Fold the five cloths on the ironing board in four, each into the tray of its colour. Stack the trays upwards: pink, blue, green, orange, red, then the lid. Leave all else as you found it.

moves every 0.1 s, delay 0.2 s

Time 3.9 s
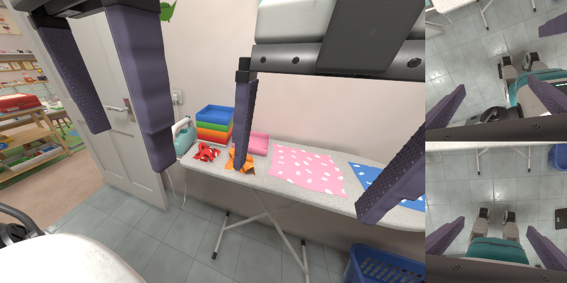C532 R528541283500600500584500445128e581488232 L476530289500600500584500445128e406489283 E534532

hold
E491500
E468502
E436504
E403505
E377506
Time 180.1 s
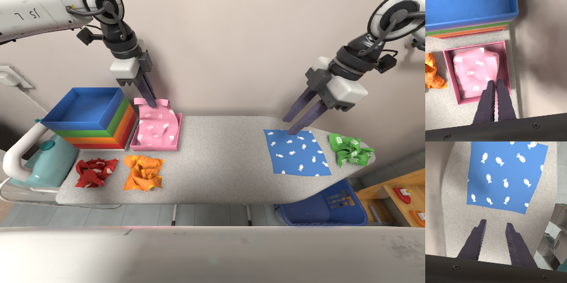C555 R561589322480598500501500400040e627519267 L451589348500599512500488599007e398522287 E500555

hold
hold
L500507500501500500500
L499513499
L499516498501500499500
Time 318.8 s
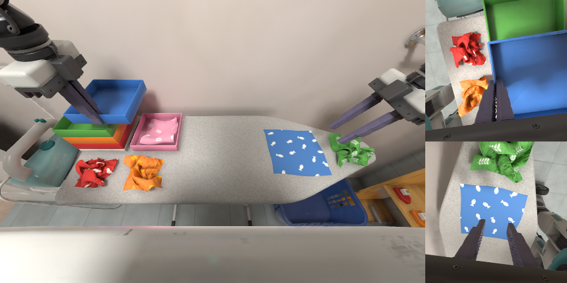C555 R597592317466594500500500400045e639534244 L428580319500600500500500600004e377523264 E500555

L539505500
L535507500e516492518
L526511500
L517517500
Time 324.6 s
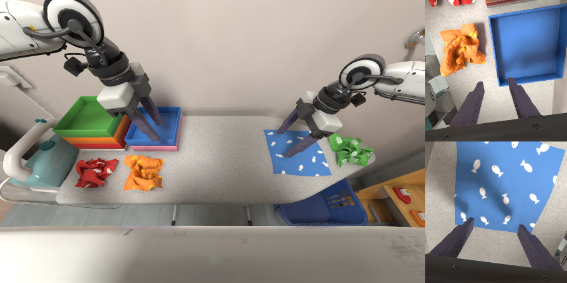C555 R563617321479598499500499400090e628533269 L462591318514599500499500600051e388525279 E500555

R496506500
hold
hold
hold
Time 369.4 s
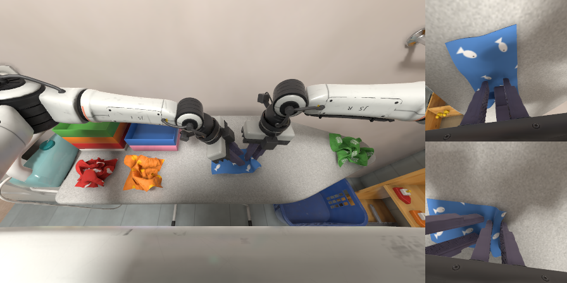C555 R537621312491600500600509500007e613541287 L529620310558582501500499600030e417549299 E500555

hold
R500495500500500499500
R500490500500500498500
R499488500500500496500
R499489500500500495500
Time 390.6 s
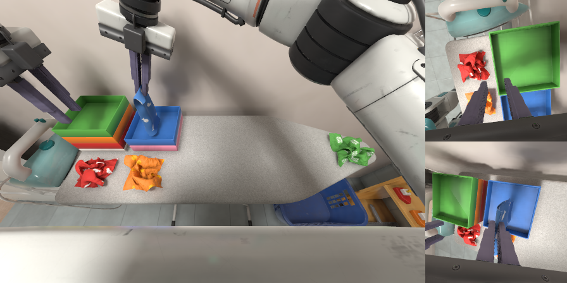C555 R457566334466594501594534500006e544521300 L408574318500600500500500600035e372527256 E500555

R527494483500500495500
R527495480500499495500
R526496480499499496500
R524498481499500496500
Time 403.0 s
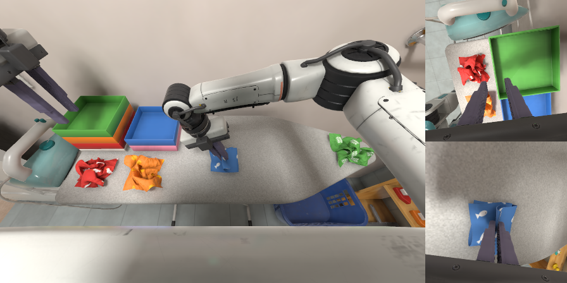C555 R514617310542591500591458500005e557537304 L405575319500600500500500600036e372529255 E500555

R491495500500500500540
R492498500500500500537 L500502499
R492497501
hold
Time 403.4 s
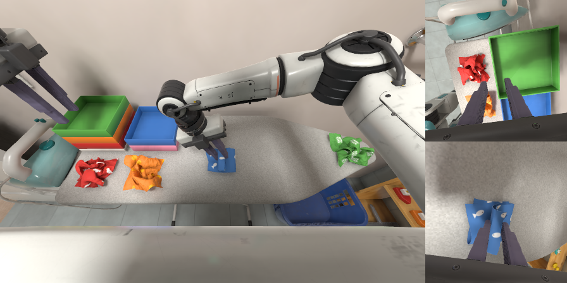C555 R510615310542591500591458500044e554535304 L405575319500600500500500600036e372527255 E500555

R499499500
hold
hold
hold
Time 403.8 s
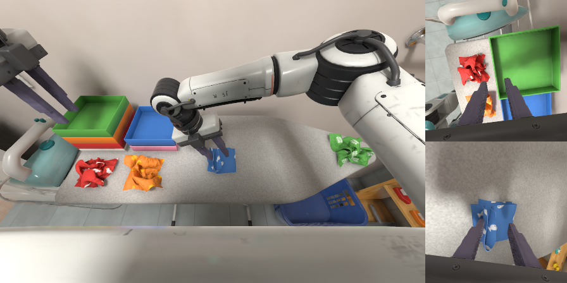C555 R509614311542591500591458500049e553535303 L405575319500600500500500600036e372527255 E500555

R495489500e495487498
R492479500500499501500e494477497
R495479500500499506500e509479499
R502484500500500511500
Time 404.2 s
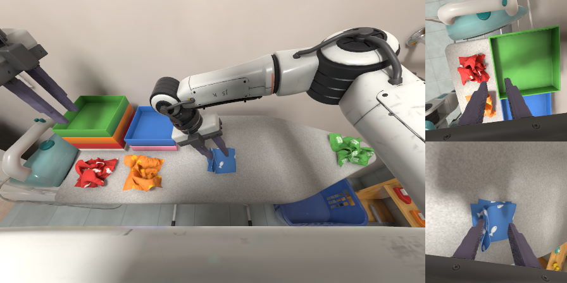C555 R507610311542591500591458501049e551530303 L405575319500600500500500600036e372527255 E500555

R510488501500501514500
R514490501500500516500
R517495500499500516500
R518499500499500515497
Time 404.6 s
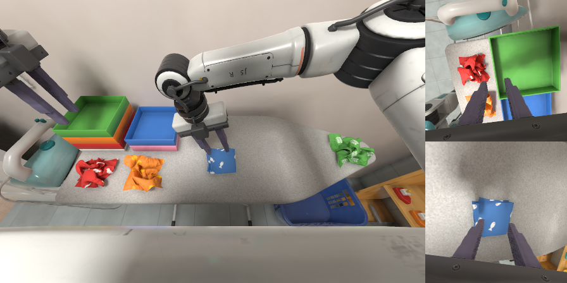C555 R510604311523597501597477501049e569526303 L405575319500600500500500600036e372528254 E500555

R519503500499500514500
R518504500500500512500
R511503499
hold
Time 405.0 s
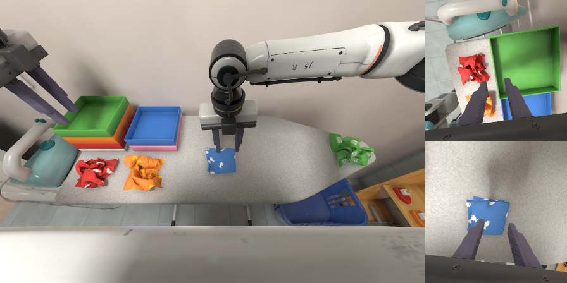C555 R518605311501600500600499501049e591529299 L405575319500600500500500600036e372528254 E500555

R500500500
hold
hold
R500500500500500501500
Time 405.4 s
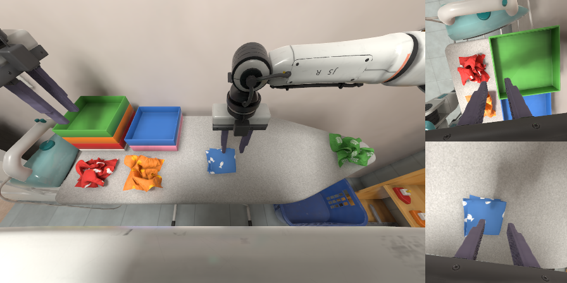C555 R519605311500600500600500501046e593529298 L405575319500600500500500600036e372528254 E500555

hold
hold
R502506499500500501497
R504513498500501502496
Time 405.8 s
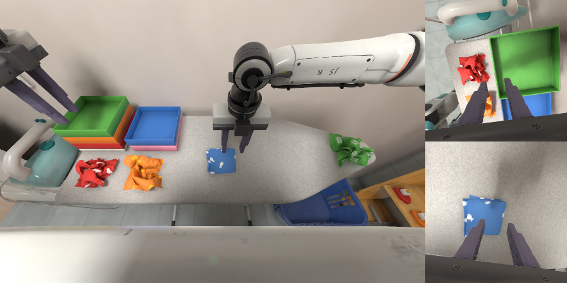C555 R519605311500600500600500501046e593530298 L405575319500600500500500600036e372528255 E500555

R504517497499501503500
R503519497499500503500
R502519498500500503500
R501519499
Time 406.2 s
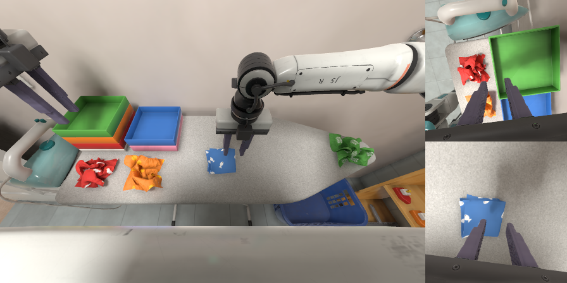C555 R521611310496600499600504500042e597534297 L405575319500600500500500600036e372528255 E500555

R500518500500500501500
R500515500500500501500
R500509500
hold
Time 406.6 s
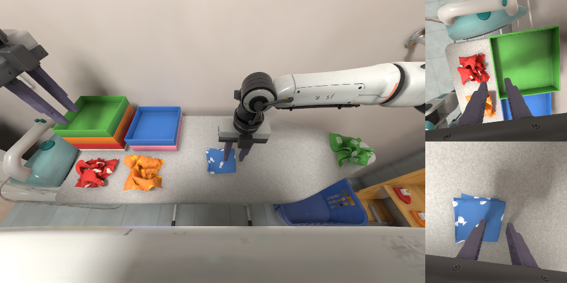C555 R521620309493600499600507500042e598538296 L405575319500600500500500600036e372528254 E500555

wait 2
R500500500
R500501500
R500502500
R500502500
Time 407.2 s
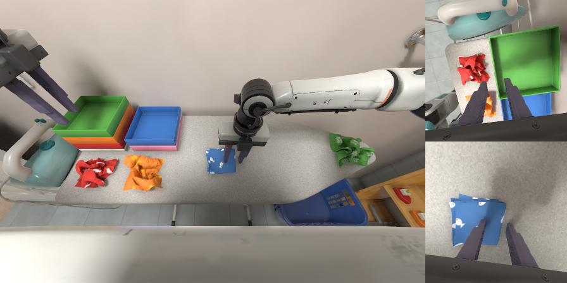C555 R521621309493600500600507500042e598539296 L405575319500600500500500600036e372528255 E500555

hold
R500502500
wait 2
R500501500500500500491
R498501500
R496501500500500501483
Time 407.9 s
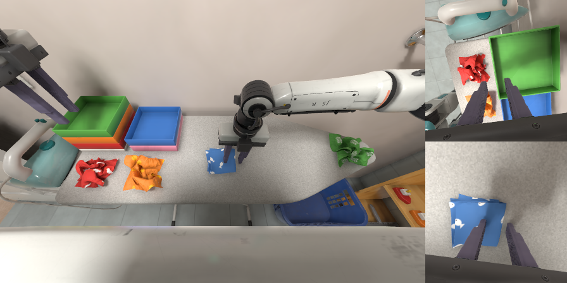C555 R521621309493600500600507500042e598539296 L405575319500600500500500600036e372528255 E500555

R495501500500500502500
R495501500500500502476
R496501500500500502500
R496501500500500503500
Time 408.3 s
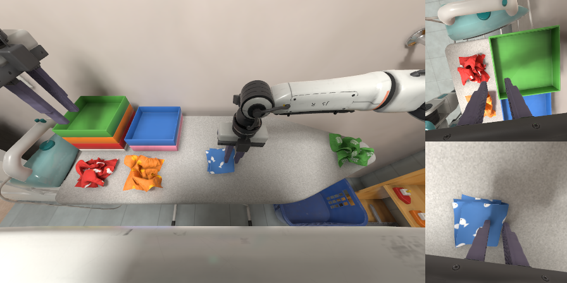C555 R519621309491600500600509500018e598540296 L405575319500600500500500600036e372528255 E500555

R497501499
R498501499500500501497
R499501499499500500509
hold
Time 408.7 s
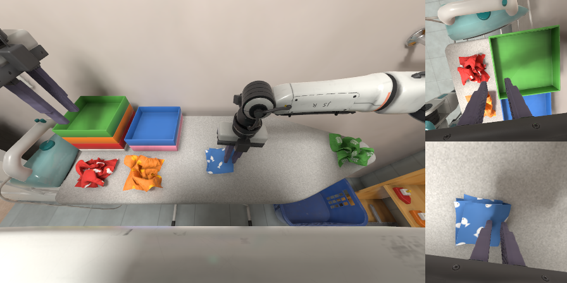C555 R518621309488599500599512500015e599540296 L405575319500600500500500600036e372528255 E500555

hold
hold
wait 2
R500496500500500500503
R500491500500500500540
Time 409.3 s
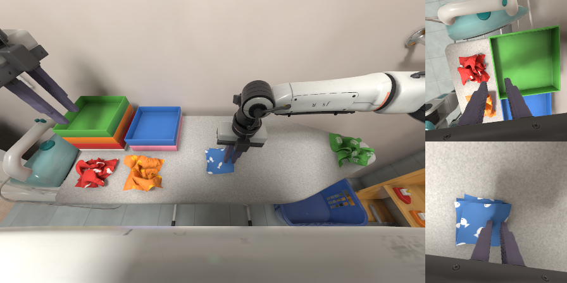C555 R518621309488599500599512500017e598540296 L405575319500600500500500600036e372528255 E500555

R499489500501500497539
R499490500501500495500
hold
R499498501500500499500
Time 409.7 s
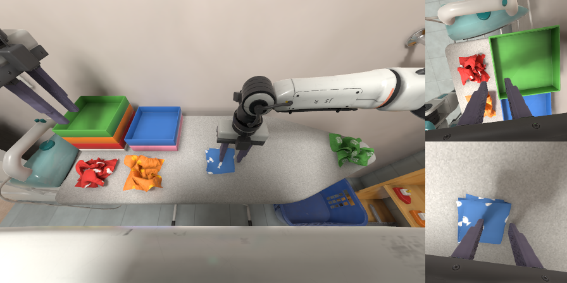C555 R518618309491600500600509500059e596538297 L405575319500600500500500600036e372528255 E500555

R500500500
R500500500
hold
hold
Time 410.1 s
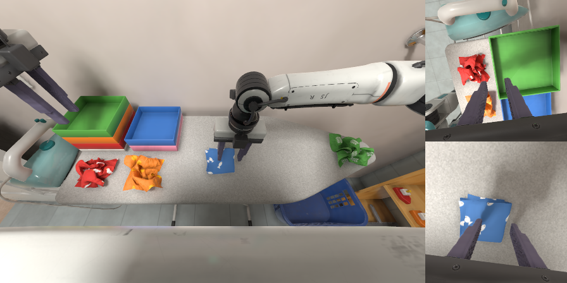C555 R518617309493600501600507500059e596537297 L405575319500600500500500600036e372528255 E500555

hold
R500501501
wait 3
R500504499
R500507499
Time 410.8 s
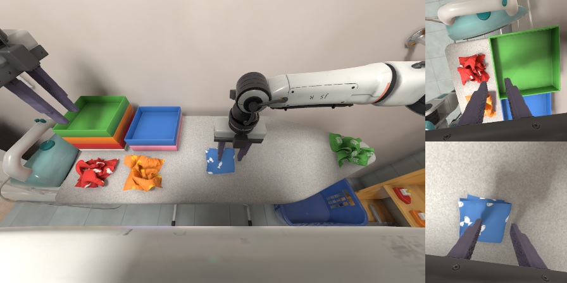C555 R518617310493600500600507500059e595537297 L405575319500600500500500600036e372528255 E500555

R500509499499500500500
R500508500
hold
R500501500
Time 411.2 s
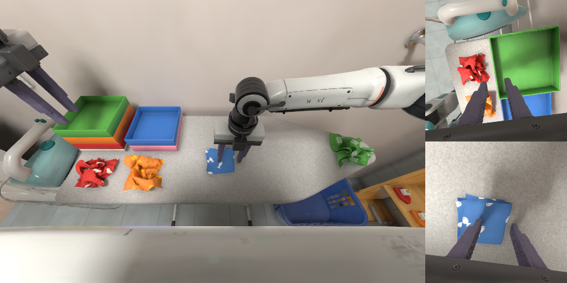C555 R518620309493600500600507500059e595539298 L405575319500600500500500600036e372528254 E500555

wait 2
R500501500
hold
R500502500
hold
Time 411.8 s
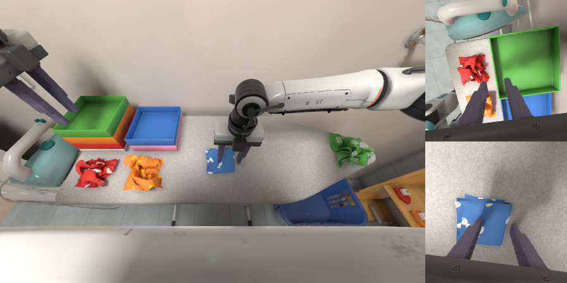C555 R518621309493600500600507500059e595540298 L405575319500600500500500600036e372528255 E500555

R500501500
R500501500
hold
R500501500
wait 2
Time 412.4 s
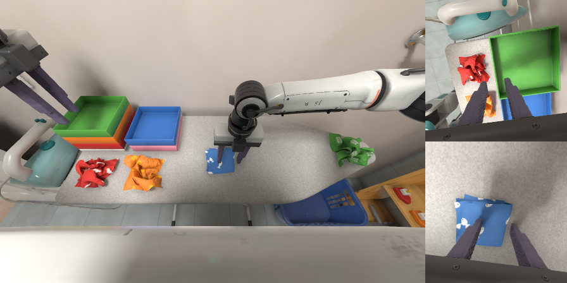C555 R518621309493600500600507500058e595540298 L405575319500600500500500600036e372528255 E500555

R500501500
hold
R500502500
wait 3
R499502500500499500492
R497502500
R495501500500500500484
R494501500
R495501500500500501490
R495501500500500502490
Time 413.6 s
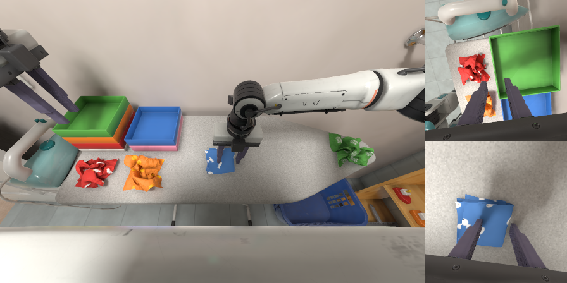C555 R516621309493600500600507501043e594540298 L405575319500600500500500600036e372528255 E500555

R496502500
hold
hold
hold
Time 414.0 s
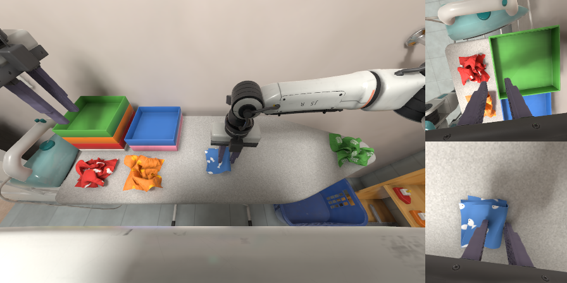C555 R515621309492600500600508500033e593540298 L405575319500600500500500600036e372528255 E500555

hold
R499502500500500500490
R497501500500500500490
R496501499499499501490
R495502500499499502490
R495502500500500503500
R495501500
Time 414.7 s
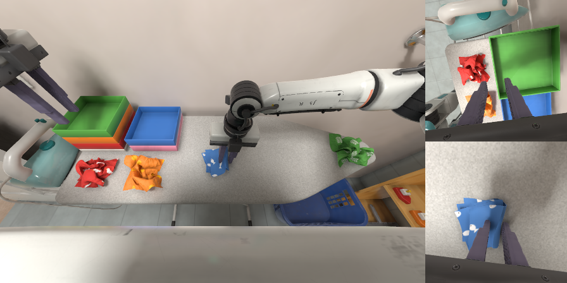C555 R514621309491600500600509501024e593541299 L405575319500600500500500600036e372528255 E500555

hold
hold
hold
R499501500500500500497
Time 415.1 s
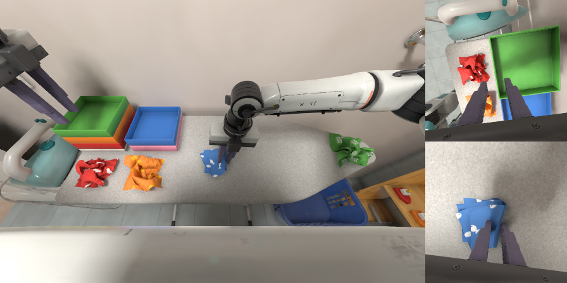C555 R513621309489599500599511501020e593541298 L405575319500600500500500600036e372528255 E500555

hold
hold
R499501500500500501491
R499501500500500501491
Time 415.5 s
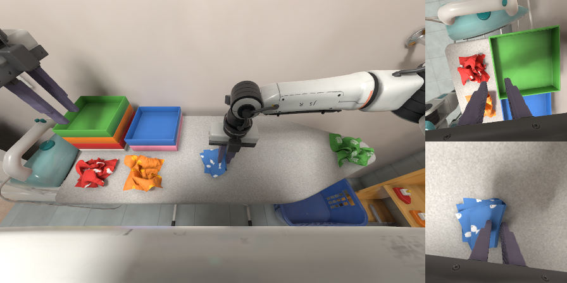C555 R513621309489599500599511501015e593541299 L405575319500600500500500600036e372528255 E500555

R498502500500500500493
R498503501
hold
hold
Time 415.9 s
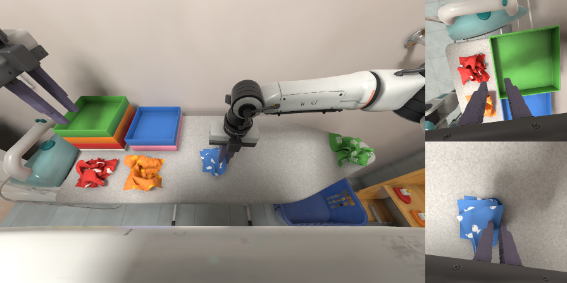C555 R512620309488599500599512501007e593541299 L405575319500600500500500600036e372528255 E500555

hold
hold
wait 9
R500492501
R499483501
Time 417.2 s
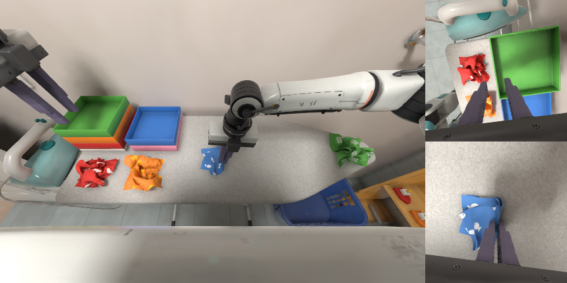C555 R512621309488599500599512501006e593541299 L405575319500600500500500600036e372528255 E500555

R497479501500500501500
R496478501
R495477502500500501500
R494476501500500501500
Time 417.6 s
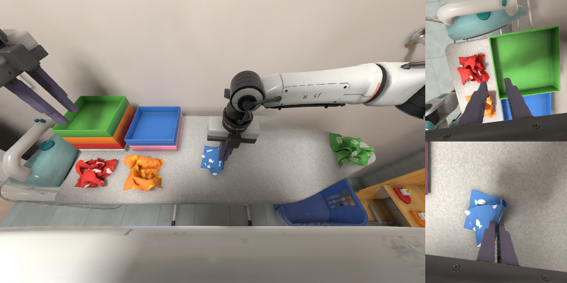C555 R511614309488599500599512500005e593537298 L405575319500600500500500600036e372528255 E500555

R494475502500501502500
R493474504500501503500
R492474506500500503500
R491474507500500503500
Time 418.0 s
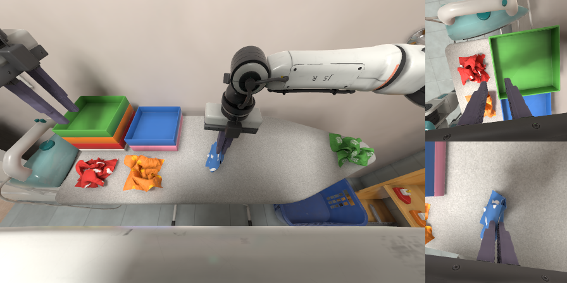C555 R509603310485599500599515500005e593533298 L405575319500600500500500600036e372528255 E500555

R490475508500500503500
R489477508500500503500
R488479509500500503500
R487481510500500503500
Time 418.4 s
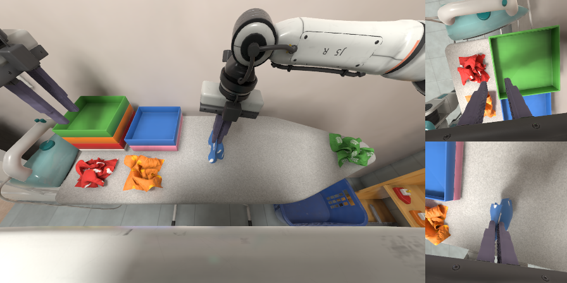C555 R504590314480598500598520500005e591529299 L405575319500600500500500600036e372528255 E500555

R486482511
R486484512500500502500e486491503
R485485512500500503500
R484487513500500503500
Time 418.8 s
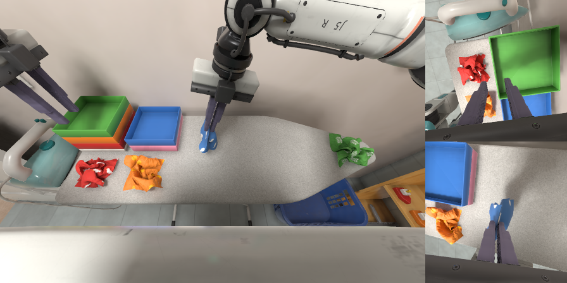C555 R499583318478597500597522500005e586526300 L405575319500600500500500600036e372528255 E500555

R485489512500500502500
R486491511501500502500
R492495507
hold
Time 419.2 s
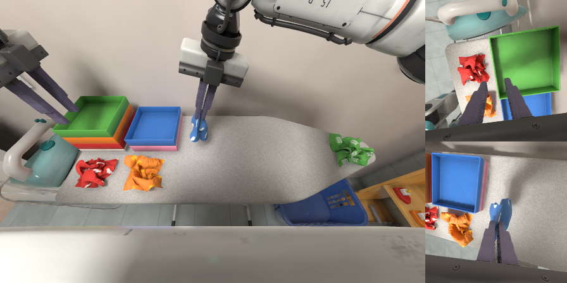C555 R492578323474597499597526500005e580524301 L405575319500600500500500600036e372528254 E500555

hold
R500500500
hold
hold
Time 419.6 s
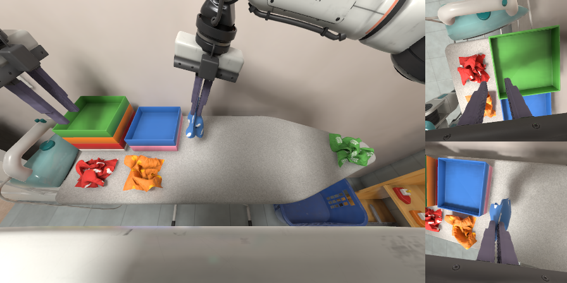C555 R491577324473596500596527500005e579524301 L405575319500600500500500600036e372528255 E500555

hold
hold
hold
hold
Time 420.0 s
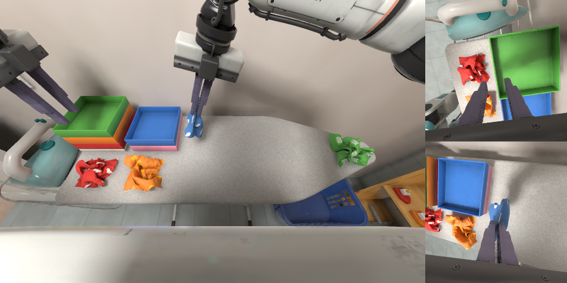C555 R491577324473596500596527500005e579524301 L405575319500600500500500600036e372528254 E500555

hold
hold
hold
hold
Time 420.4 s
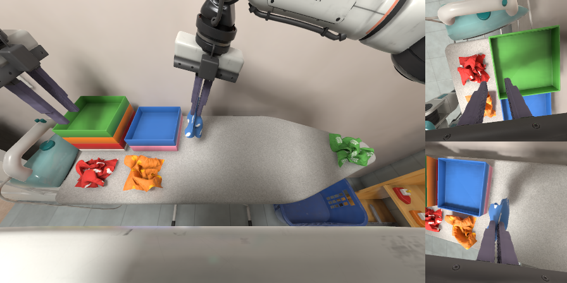C555 R491577324473596500596527500005e579524301 L405575319500600500500500600036e372528254 E500555

hold
hold
hold
hold
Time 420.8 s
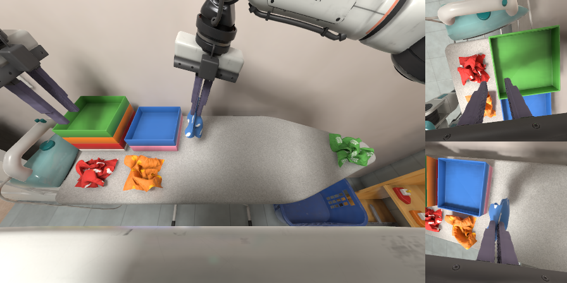C555 R491577324473596500596527500005e579524301 L405575319500600500500500600036e372528254 E500555

hold
hold
R500500500500500500495
hold
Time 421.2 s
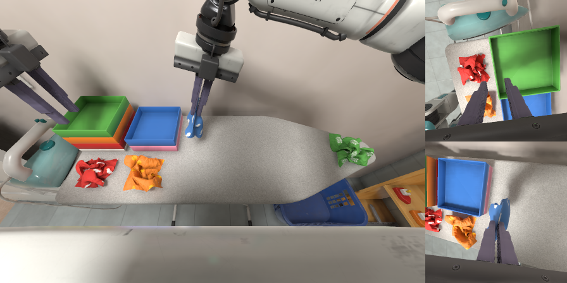C555 R491577324473596500596527500005e579524301 L405575319500600500500500600036e372528254 E500555

hold
hold
hold
hold
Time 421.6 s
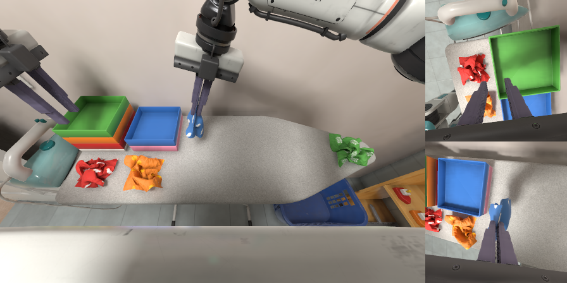C555 R491577324473596500596527500004e579524301 L405575319500600500500500600036e372528254 E500555

hold
hold
hold
hold
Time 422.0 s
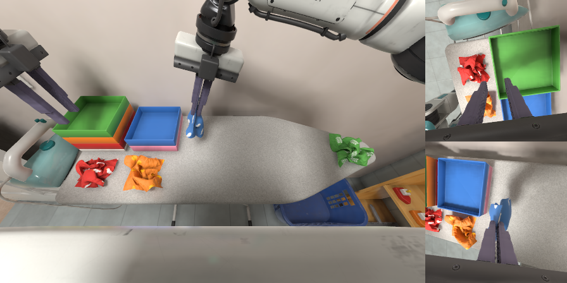C555 R491577324473596500596527500004e579524301 L405575319500600500500500600036e372528254 E500555

hold
R492498503500500501500
R485496506499500503500
R481496507500500503500
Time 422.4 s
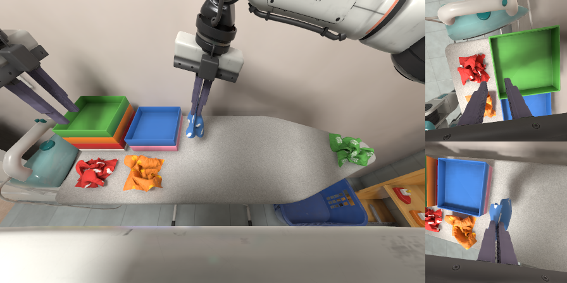C555 R491577324473596500596527500004e578524301 L405575319500600500500500600036e372528255 E500555

R479496507500500503500
R478496508500500503500
R478496508500500504500
R477497508501500504500
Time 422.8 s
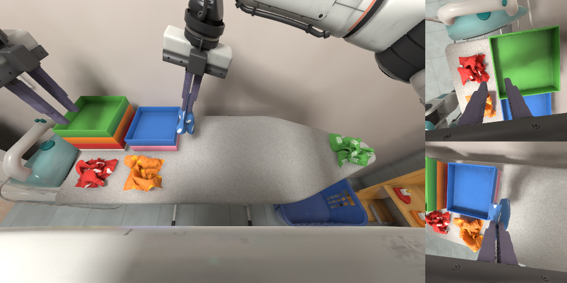C555 R482575327469595499595531500004e571524303 L405575319500600500500500600036e372528255 E500555

R476498508501500504500
R474499508501500504500
R473499509501500504500
R473500509501500504500
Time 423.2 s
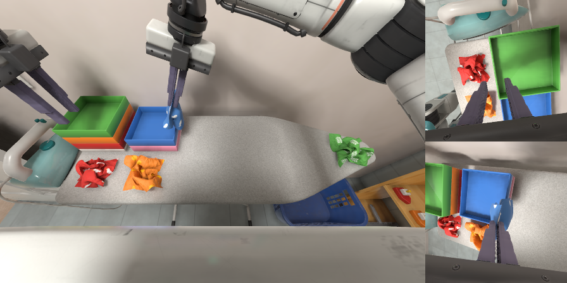C555 R470574331464593500593536500004e563525303 L405575319500600500500500600036e372528255 E500555

R473500509501500504500
R473501509501500504500
R473501508501500504500
R473502507501501504500
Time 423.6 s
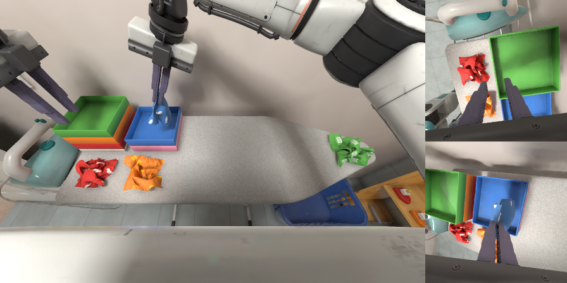C555 R458574335459591500591541501004e552527302 L405575319500600500500500600036e372528255 E500555

R473502505501501504500
R472503503501500505500
R472504501501500505500
R473506500501501505500
